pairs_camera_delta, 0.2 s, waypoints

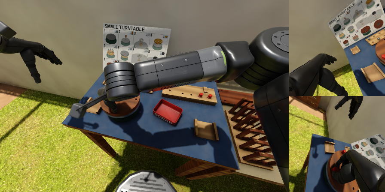R -128 48 423, 1 65 76, -68 -55 49, 3, tips 15 32 124, 16 57 125, 6 44 72, -10 41 63, -21 40 57. L -372 -101 413, 1 65 76, -10 75 -65, 96, tips 15 12 123, 21 -106 124, 4 -106 125, -13 -107 122, -28 -104 102. Base. Head 6 40. Camera 464, -1 -65 -76

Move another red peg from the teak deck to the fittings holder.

R: position x=+0 y=+0 z=-1 grip=-3 thumb thumb_x=+4 thumb_y=+32 thumb_z=-15 index index_x=+7 index_y=-33 index_z=-18 middle middle_x=+0 middle_y=+0 middle_z=-2 ring ring_x=+0 ring_y=+0 ring_z=-2 little little_x=+1 little_y=+0 little_z=-2 | L: position x=+0 y=+0 z=+0 | base forward=+0 left=+0 turn_left=+0.0
